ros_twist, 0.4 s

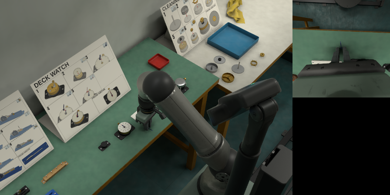R 460 -62 873, 0 0 -100, -13 99 0, 11. Camera -234 702 2218, 45 -49 -74, -74 -67 0

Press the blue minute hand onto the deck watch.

twist: {linear: {x: 0.000, y: 0.000, z: 0.000}, angular: {x: 0.00, y: 0.00, z: -0.12}}
gripper: {position: 0.011}
